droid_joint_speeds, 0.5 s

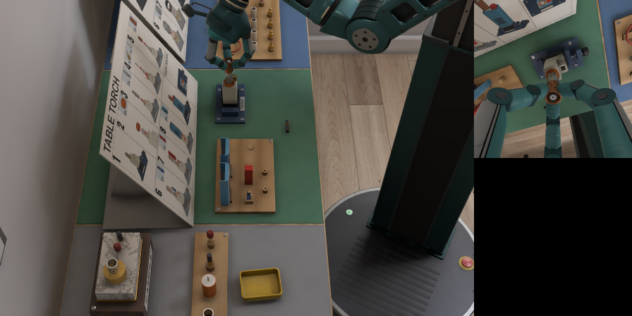R joints 87 28 84 35 -92 122, 168 -476 160, -1 -2 -100, -93 37 0, 14, tips 0 -15 151, 14 8 151, -13 7 152. Torso joints 822. Base. Camera 1082 65 1209, -52 -30 -80, -48 88 -1

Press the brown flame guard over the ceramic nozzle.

[0.00, 0.00, -0.09, 0.00, 0.07, -0.05, 0.92, -0.002, -0.002, 0.001, 0.000, 0.004, 0.003, 0.002, -0.008, -0.010, -0.001, 0.000, 0.000, 0.000]
